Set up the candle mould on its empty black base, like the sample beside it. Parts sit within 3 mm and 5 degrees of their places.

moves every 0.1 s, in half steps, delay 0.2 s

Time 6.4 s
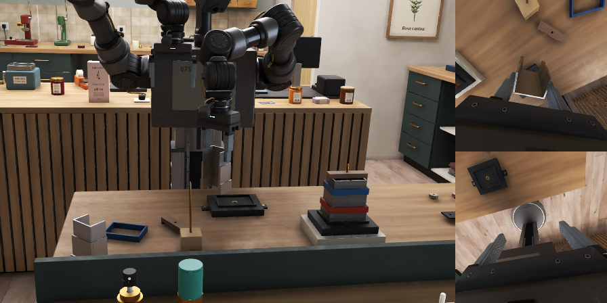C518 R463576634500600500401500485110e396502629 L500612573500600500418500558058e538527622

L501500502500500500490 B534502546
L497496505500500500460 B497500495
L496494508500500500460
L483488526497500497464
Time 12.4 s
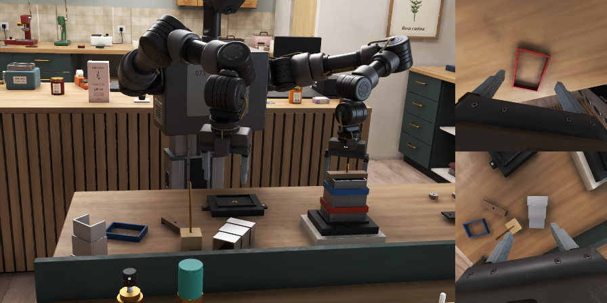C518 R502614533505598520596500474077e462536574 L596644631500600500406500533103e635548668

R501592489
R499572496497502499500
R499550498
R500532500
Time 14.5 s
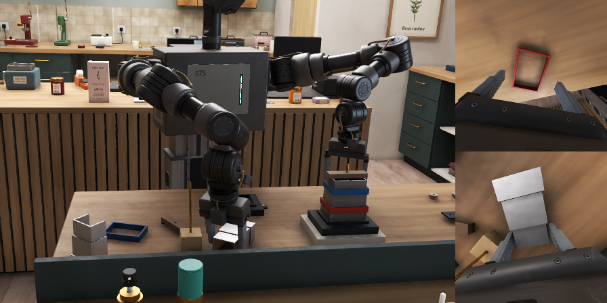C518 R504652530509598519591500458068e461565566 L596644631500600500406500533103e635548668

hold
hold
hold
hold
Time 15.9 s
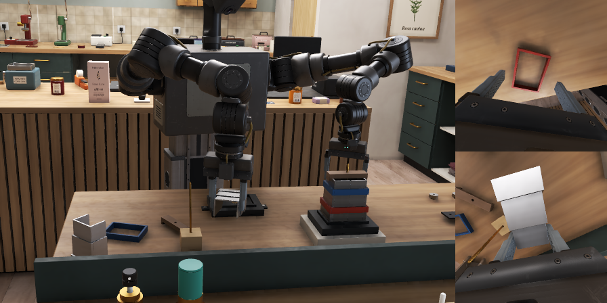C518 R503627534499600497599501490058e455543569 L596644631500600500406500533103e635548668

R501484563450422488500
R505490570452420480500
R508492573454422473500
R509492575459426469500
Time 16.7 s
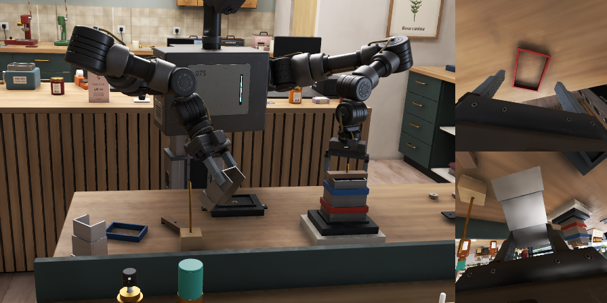C518 R506621561559570459555503583058e417542566 L596644631500600500406500533103e635548668

R504490574484436455500e368644546
R502488581489434451500e403614551
R499488582494440456500e437580541
R497492583499452463500e469558527
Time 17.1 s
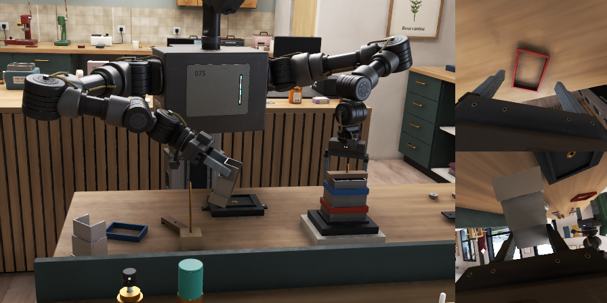C518 R506619576589543485514503599058e386573570 L596644631500600500406500533103e635548668

R497500576501468477500
R496508566500484487500
R495512552
R496514535
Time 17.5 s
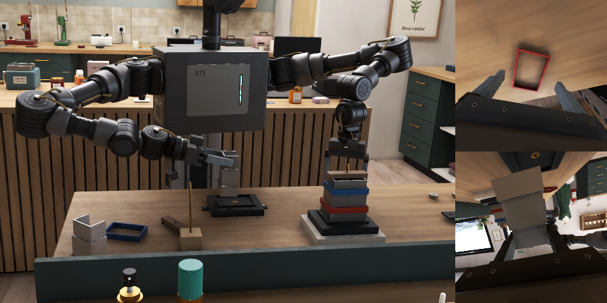C518 R505618594597522514485505599058e377588576 L596644631500600500406500533103e635548668

R498514520500498500500
R499516511
R501512504
R501508502
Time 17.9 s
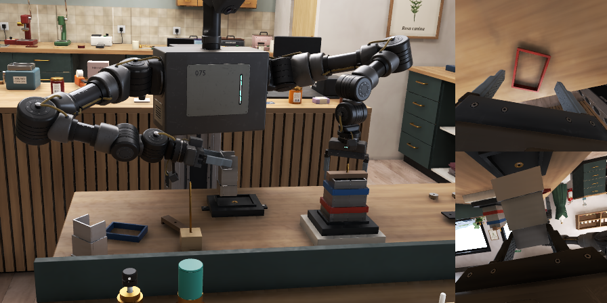C518 R505621599597521515484505599058e377591577 L596644631500600500406500533103e635548668

hold
hold
hold
R501510502
R503520501
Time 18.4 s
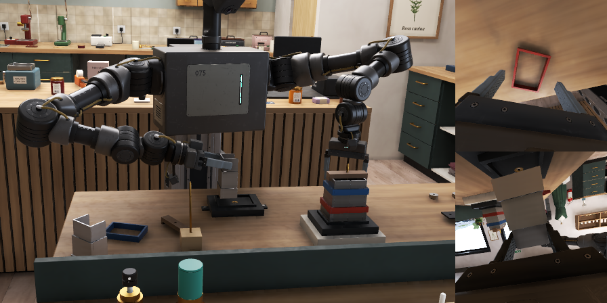C518 R505622599597521515484505599058e378592577 L596644631500600500406500533103e635548668

R503520501
R501514502
R499508503
R499502503502500499500
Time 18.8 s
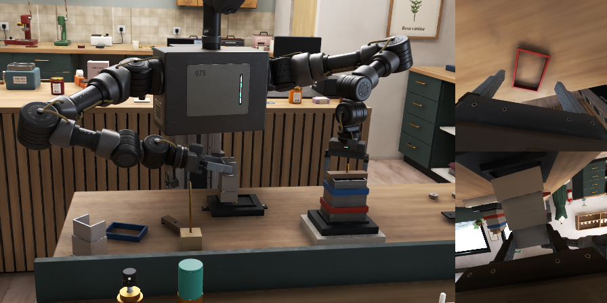C518 R505626599597521515484505599058e378594578 L596644631500600500406500533103e635548668

R497502499504500501500
R496504495507500502500
R496508495507500502500
R496508495506500500500
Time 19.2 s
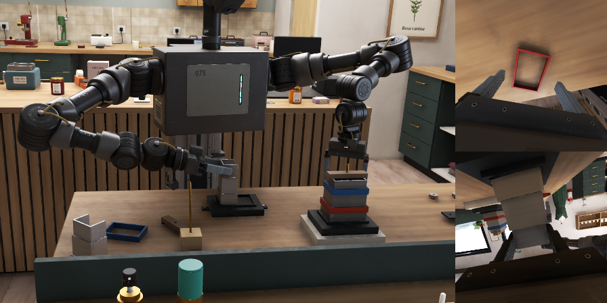C518 R505627599597521515484504599058e378595578 L596644631500600500406500533103e635548668

hold
hold
hold
R496500501
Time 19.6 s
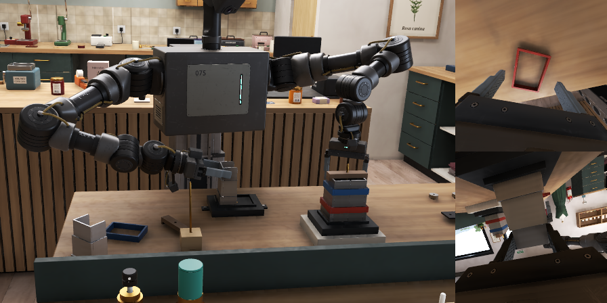C518 R505628598597520516484499599058e378596578 L596644631500600500406500533103e635548668

R496500499499500503514
hold
hold
hold
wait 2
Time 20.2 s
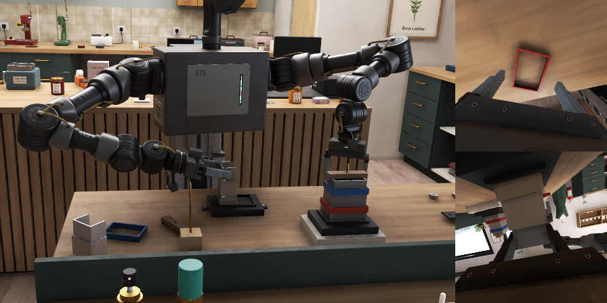C518 R505628598597521516484500599058e378596578 L596644631500600500406500533103e635548668

hold
R498500501
hold
hold
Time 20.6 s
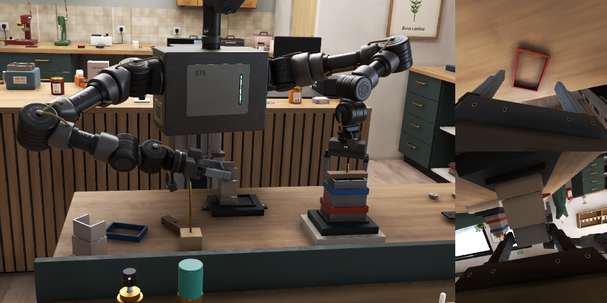C518 R504628598596521516484500599072e377595578 L596644631500600500406500533103e635548668

R489486497500500500516
R474470491
R457456476e454450521
R441450460499500504500
R430458436497500518500
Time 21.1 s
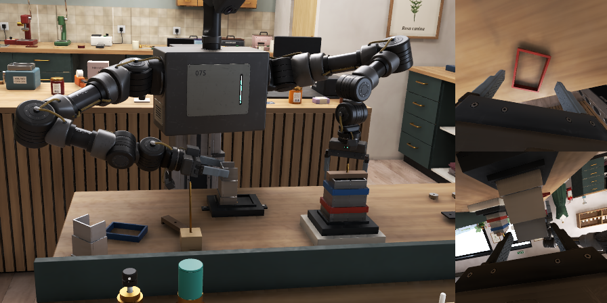C518 R502625597596521516484500599084e374592580 L596644631500600500406500533103e635548668

R424468417496500533500
R428482410493506546500
R435490412495516556500
R436494411498532559500e513428494
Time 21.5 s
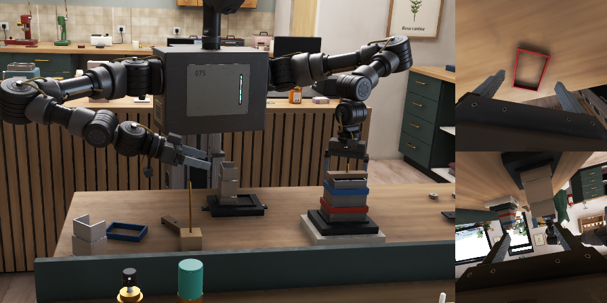C518 R488617585593533515484500599088e362578587 L596644631500600500406500533103e635548668

R433494408501548563500
R429494407507562563500
R427492408513572561500
R428496410519576559500
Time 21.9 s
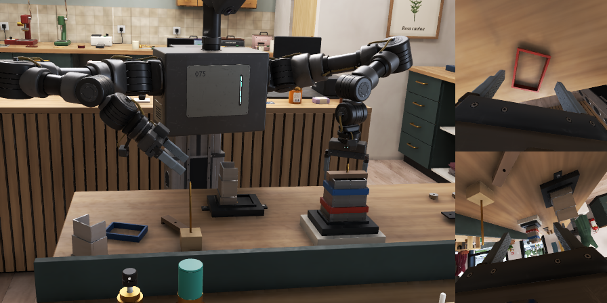C518 R474615566573568497506498600088e363564587 L596644631500600500406500533103e635548668

R426500412526576557500e598414452
R428504418535576552500e609402461
R430506423539576544500e617402472
R432506423536578535500e605436475
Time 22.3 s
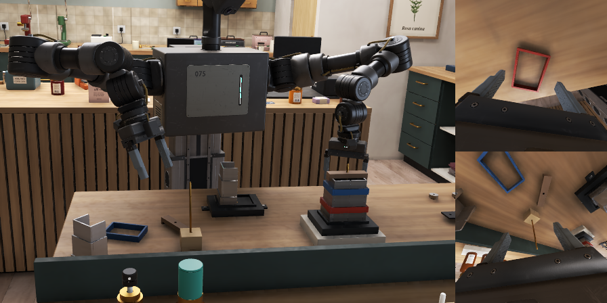C518 R458614547533593481556498583088e378548579 L596644631500600500406500533103e635548668

R436504422528578523500e590466478
R439506420518578511500e565492480
R441506420506578506500e542510481
R444510423501576504500e531524480
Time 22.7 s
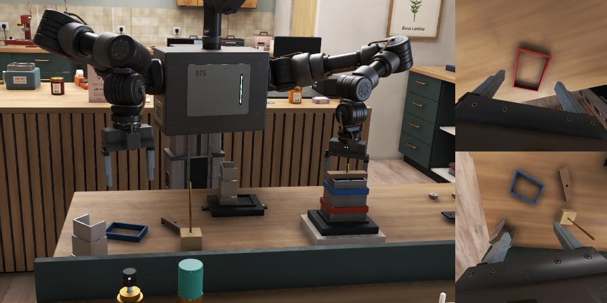C518 R444615531503600498592498540088e398534574 L596644631500600500406500533103e635548668

R450512428499576503500e533528479
R460516439498574501500
R470520451498570501500
R479520467499556503500
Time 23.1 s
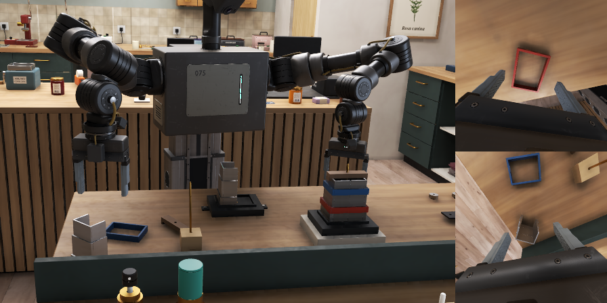C518 R433617515500600501599500485088e406537570 L596644631500600500406500533103e635548668

R488518483501540502500
R496514493500524500500
R499508498498510501500
R500504500
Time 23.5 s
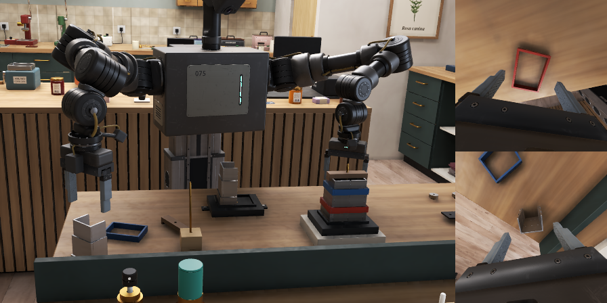C518 R428621508500600501584500446088e410543566 L596644631500600500406500533103e635548668

R500502500500500500500
hold
hold
hold
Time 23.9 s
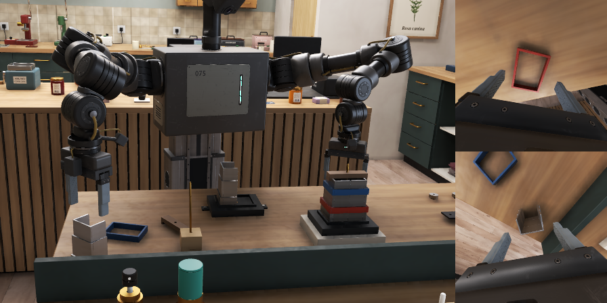C518 R428622508500600500582500442088e410544566 L596644631500600500406500533103e635548668

R498514501500502500500
R499530503
R499546503
R498550501
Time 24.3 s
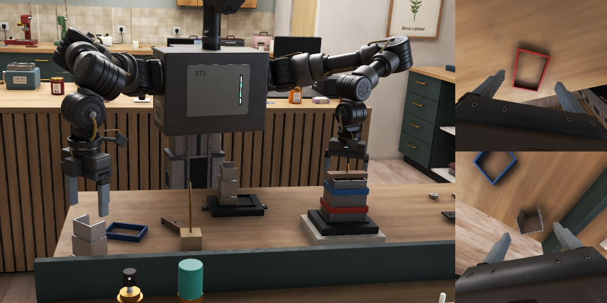C518 R428623508500600500581500442088e410545566 L596644631500600500406500533103e635548668

R498542501
R500526500500500500478
R500516500
R500510500
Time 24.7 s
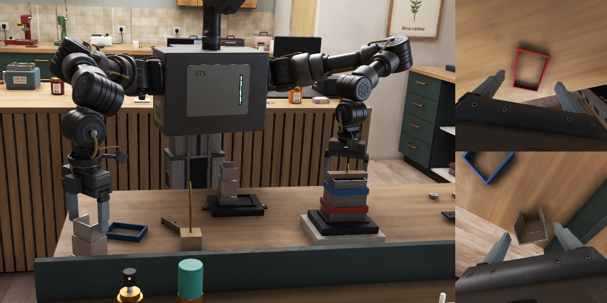C518 R427632508500600501581500441088e408551565 L596644631500600500406500533103e635548668

hold
hold
R501500502500500500484
R501500502
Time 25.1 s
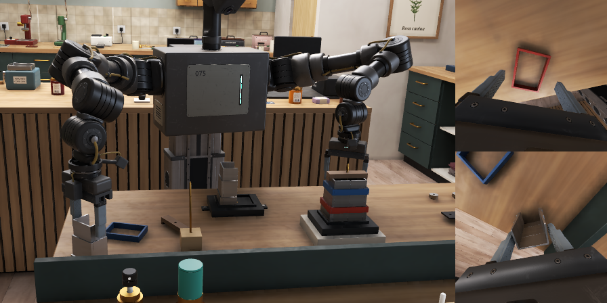C518 R428635508500600500581500441066e408552565 L596644631500600500406500533103e635548668

hold
hold
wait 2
R501482502500500500490
R504462505
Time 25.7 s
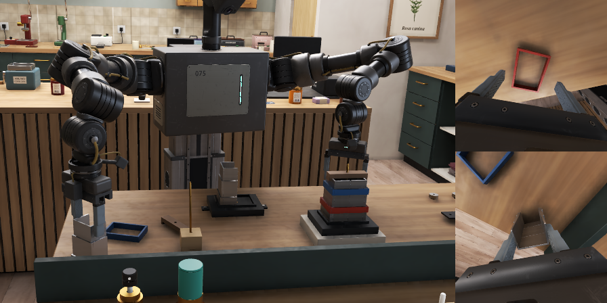C518 R428635508500600500581500441058e408552565 L596644631500600500406500533103e635548668

R516444524498496501500
R530432549498490501500e472442524
R547430575500480500500e467428534
R558436593500468500500e473426536
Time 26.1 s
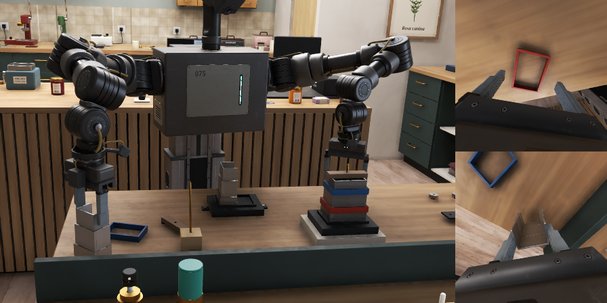C518 R430627511500600500582500443058e407548566 L596644631500600501406500533103e635548668

R565442601501454502500e484432534
R569444600503442501500e496442528
R574444596503436501500e510448524
R580444594503432501500e524444524
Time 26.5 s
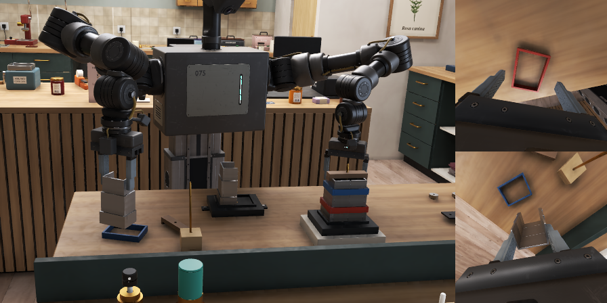C518 R442614530499600499594501466058e401533573 L596644631500600500406500533103e635548668

R586444593501430502500e543432529
R590444585501432502500e553432529
R594442579501432502500e561440529
R598444572500432500500e569448527
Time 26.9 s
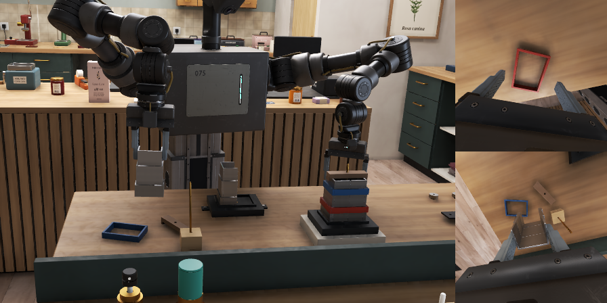C518 R458603549498600499599503515058e405521578 L596644631500600500406500533103e635548668

R603444566500432500500e578450528
R607444561501432502500e585454532
R612444555501432502500e595458535
R617446551500432500500e597462541
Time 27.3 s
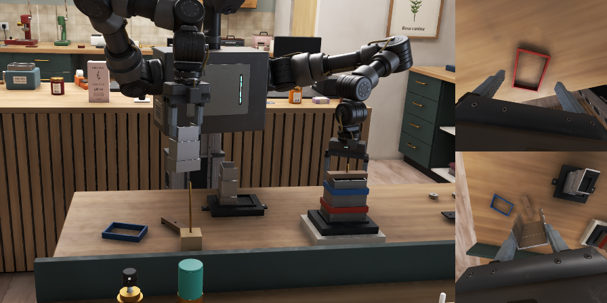C518 R478592564497600498580504559058e419509584 L596644631500600500406500533103e635548668

R617456545500434500500e597470541
R611468539498438501500e597480541
R602486531497444499500e589496529
R588506527499450498500e574508517
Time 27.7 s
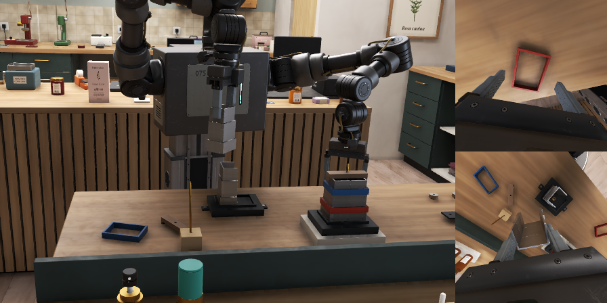C518 R502582575497600497543504590058e440502593 L596644631500600500406500533103e635548668

R572532522500456500500
R555554514500460500500
R532580507499464498500
R514602504499466498500
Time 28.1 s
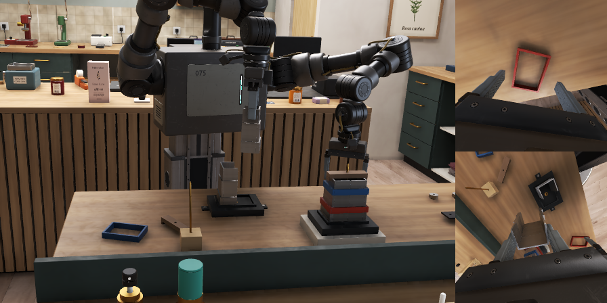C518 R520585580499600495509505600058e457503597 L596644631500600500406500533103e635548668

R501610502499474498500
R497606505500482500500
R495588516500492500500
R491570532
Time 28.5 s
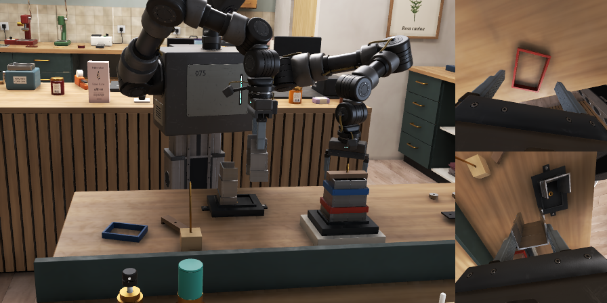C518 R523607581501600495486506599058e463512590 L596644631500600500406500533103e635548668

R485542551
R479520567500500500500e506498505
R479508567e505490511
R483506558
